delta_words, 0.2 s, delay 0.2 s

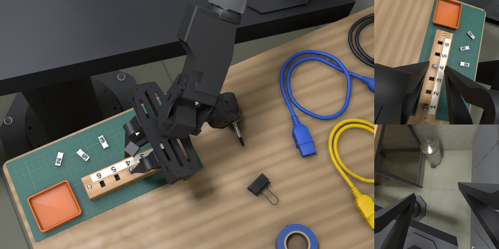R -714 753 145, 40 83 -38, -73 4 -68, 66. L -61 877 250, -44 87 -22, -43 1 90, 24. Camera 944, 2 94 33, 100 -2 0

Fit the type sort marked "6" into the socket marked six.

R right 0 L left 3 down 27 near 1 tipaway 1 cw 1 tipright 1
